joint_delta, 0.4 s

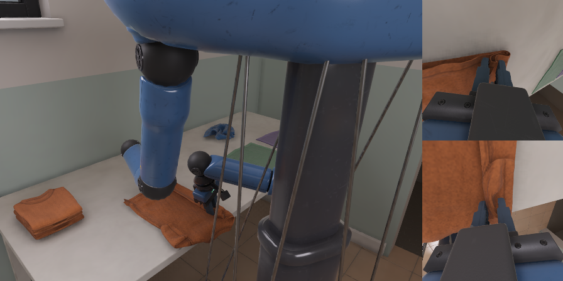R joints -56 -1 99 -19 -105 19, 321 12 833, 19 -28 -94, 51 -79 34, 20. L joints 4 14 75 33 -78 17, 571 130 825, 23 -52 -82, 35 -74 57, 15. Torso joints 732. Base. Camera -504 365 1484, 85 -35 -40, -38 -93 2

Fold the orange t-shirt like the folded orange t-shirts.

R507502520516483495503 L515492512502488489500 B500500500
